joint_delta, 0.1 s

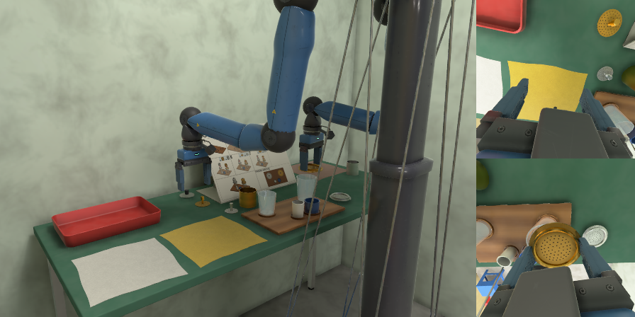R joints -25 -18 120 0 -102 16, 302 -115 157, 1 0 -100, 15 -99 0, 79. L joints 18 1 100 0 -101 -18, 424 328 144, 0 0 -100, -1 -100 0, 93. Torso joints 842. Base. Camera -635 949 552, 77 -59 -26, -61 -79 -1

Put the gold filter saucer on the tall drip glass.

R463509486502505531494 L500500501500500500500 B500500500
